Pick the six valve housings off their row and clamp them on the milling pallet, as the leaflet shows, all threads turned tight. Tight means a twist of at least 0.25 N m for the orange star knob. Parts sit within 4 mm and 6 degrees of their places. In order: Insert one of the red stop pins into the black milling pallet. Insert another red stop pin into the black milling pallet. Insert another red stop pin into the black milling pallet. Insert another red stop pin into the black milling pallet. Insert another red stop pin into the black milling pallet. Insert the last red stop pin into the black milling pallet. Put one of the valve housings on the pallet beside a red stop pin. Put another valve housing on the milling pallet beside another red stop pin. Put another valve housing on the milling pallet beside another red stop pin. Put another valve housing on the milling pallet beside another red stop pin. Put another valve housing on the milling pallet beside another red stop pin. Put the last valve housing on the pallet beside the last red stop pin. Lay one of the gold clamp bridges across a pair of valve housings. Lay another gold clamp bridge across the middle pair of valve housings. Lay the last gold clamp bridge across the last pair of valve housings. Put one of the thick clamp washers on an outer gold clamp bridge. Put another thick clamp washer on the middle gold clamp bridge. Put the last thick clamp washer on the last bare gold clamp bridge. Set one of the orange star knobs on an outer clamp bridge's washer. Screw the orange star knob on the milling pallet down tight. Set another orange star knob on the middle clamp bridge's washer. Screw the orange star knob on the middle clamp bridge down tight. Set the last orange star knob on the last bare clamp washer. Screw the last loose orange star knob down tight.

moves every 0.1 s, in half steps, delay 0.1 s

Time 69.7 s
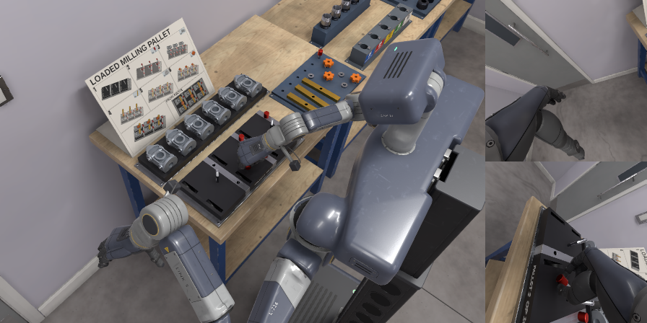C554 R513792459487595530408500460006t516530624i517559625m507545563r490543556l478542551e606761498 L447736354507599487596490476096t515512623i521394624m504394625r487393622l472396602e504718293

R502498501491490496500
hold
hold
hold
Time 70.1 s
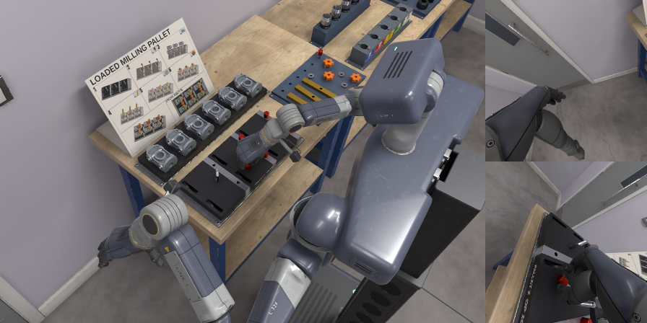C554 R513792459489597522412500453006t516530624i517559625m507545563r490543556l478542551e606758500 L447736354507599487596490476096t515512623i521394624m504394625r487393622l472396602e504718293

hold
R502504501
R502508501
hold
hold
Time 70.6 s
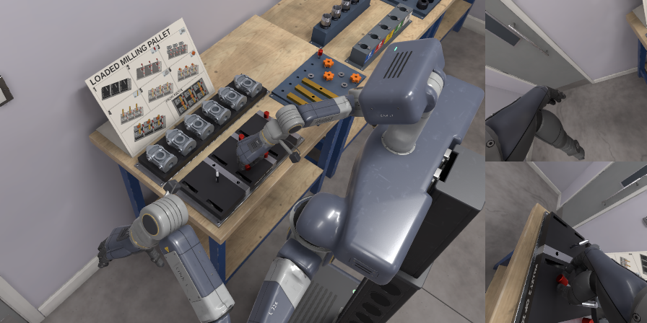C554 R513793459489597522412500453006t516530624i517559625m507545563r490543556l478542551e607759500 L447736354507599487596490476096t515512623i521394624m504394625r487393622l472396602e504718293

hold
Rt502509498i501492498
Rt499500500i500499500
Rt500498500i500501500
Rt500497500i500502500
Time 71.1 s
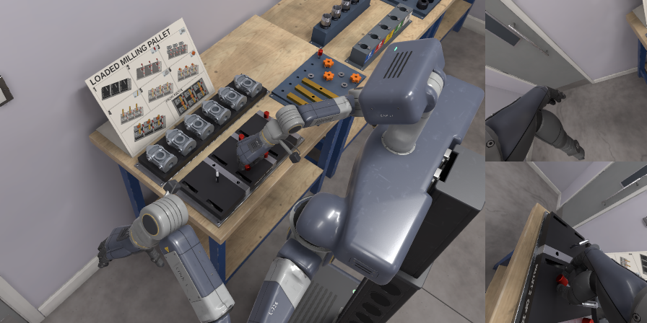C554 R513793459489597522412500453008t516529624i517560626m507545563r490543556l478542551e607759500 L447736354507599487596490476096t515512623i521394624m504394625r487393622l472396602e504718293

Rt501497500i500504500
R504500500t500493500i499510500m500500502r500499502l500499501
R504500500506502502500t499492500i499511500m500499507r500498506l501497503
R503500497512502507500t499495500m500498507r500499504l501498505
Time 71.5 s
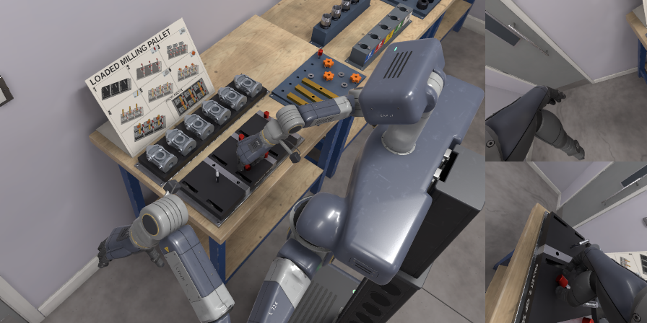C554 R513793459488597523411500454017t516523624i516567626m507544564r490543557l478541552e607759500 L447736354507599487596490476096t515512623i521394624m504394625r487393622l472396602e504718293

R504500495519504511500m500499507r500497504l500499503
R504500495523506512500i499501500m500500505r500498504l500500502
R504502495523506512500l500500502
R505502493523504512500
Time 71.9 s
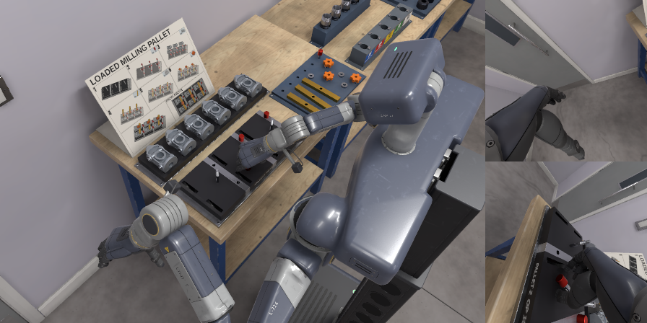C554 R513793459482591537410500457023t515520624i515573626m507543573r490540564l478539556e607762497 L447736354507599487596490476096t515512623i521394624m504394625r487393622l472396602e504718293

R506502496524504510500r500500502l501500502
R504500495522504510500
R503502497524506510500r500501501l501500502
R503504497524506510500
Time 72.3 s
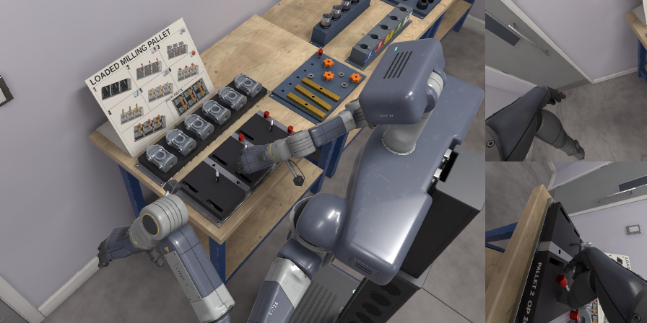C554 R513793458477582553408500460023t515520624i515573626m507543574r490540566l479539558e606765494 L447736354507599487596490476096t515512623i521394624m504394625r487393622l472396602e504718293

R504504495524504510500l500500501
R504504495524504510500
R503504497524506510500
R503504497522506510500
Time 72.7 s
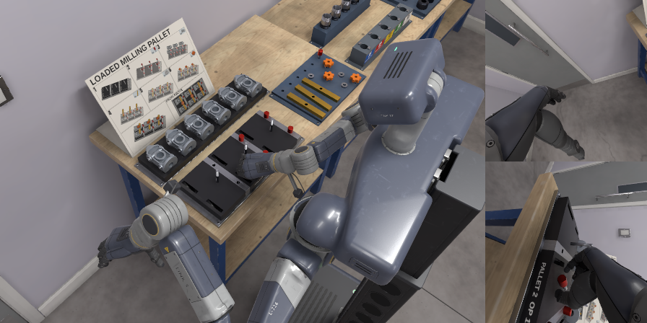C554 R514794458473569568407500463023t515520624i515573626m507543574r490540566l479539559e604768491 L447736354507599487596490476096t515512623i521394624m504394625r487393622l472396602e504718293

R503504497518504508500
R504502500515502505500
hold
R503500499502500501500
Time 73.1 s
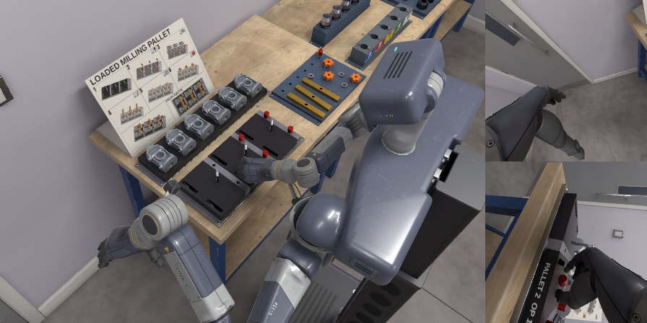C554 R514794458472558577406500466023t515520624i515573626m507543574r490540566l479539559e602770488 L447736354507599487596490476096t515512623i521394624m504394625r487393622l472396602e504718293

hold
hold
Rt500504500i500494500
Rt500505500i500493500
Ri500493499
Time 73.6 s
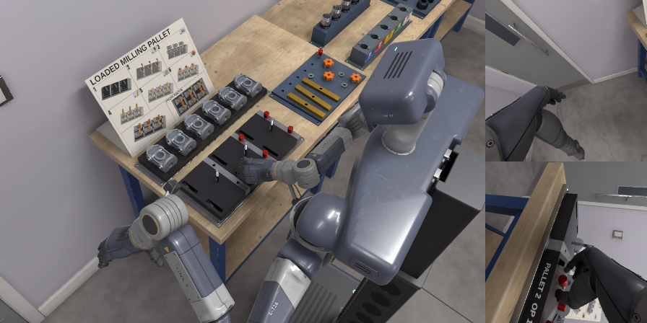C554 R514794458472558577406500466022t515521624i515572626m507543574r490540566l479539559e601770488 L447736354507599487596490476096t515512623i521394624m504394625r487393622l472396602e504718293

Rt500504500i501493499
Rt500504500i501494500
Rt500504500i500496500
Rt500504500i500496500
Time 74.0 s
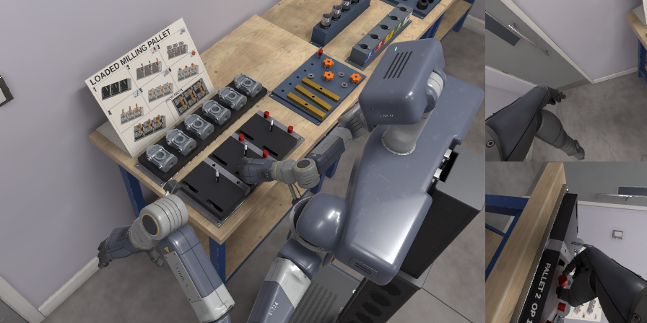C554 R514794458472558577406500466011t515526624i516562625m507543574r490540566l479539559e602770488 L447736354507599487596490476096t515512623i521394624m504394625r487393622l472396602e504718293

Rt500504500i500495500
Rt500502500i499500500
Rt500506499i501494498r500500499
Rt501512496i502488495m500500497r500500497l500500498
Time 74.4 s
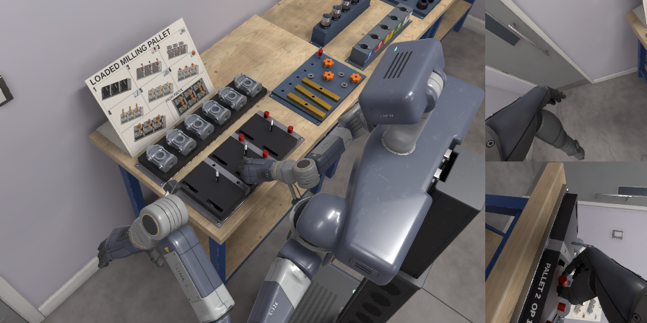C554 R514794458472558577406500466008t515529625i515560626m507543574r490540566l479539559e601770488 L447736354507599487596490476096t515512623i521394624m504394625r487393622l472396602e504718293

Rt502517494i503483493l501500497
R502496501i503485494m500500497r500500497
R504484502t502517495i503484495m500500497r500500497l501501497
R504466502t501517495m500500497r500500497
